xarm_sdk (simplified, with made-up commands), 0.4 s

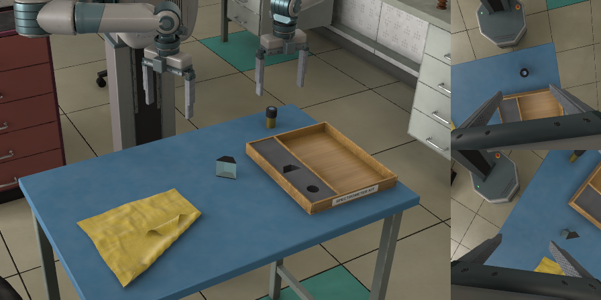R 590 -162 1015, 0 0 -100, 87 49 0, 128. L 599 188 1009, 0 0 -100, 0 100 0, 128. Base. Camera 2090 -746 1893, -75 38 -54, 44 90 2
right.set_servo_cartesian([590.1, -162.3, 1015.1, -179.9, -0.2, 119.4])
right.set_gripper_position(850)
left.set_servo_cartesian([599.3, 187.8, 1008.6, 180.0, 0.0, 180.0])
left.set_gripper_position(850)
base.move(0.0, 0.0, 0.0)

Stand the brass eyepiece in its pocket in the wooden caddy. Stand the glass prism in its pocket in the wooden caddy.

right.set_servo_cartesian([632.3, -133.7, 994.3, -180.2, -0.1, 100.3])
left.set_servo_cartesian([578.6, 188.0, 976.1, 180.0, -0.1, 180.0])
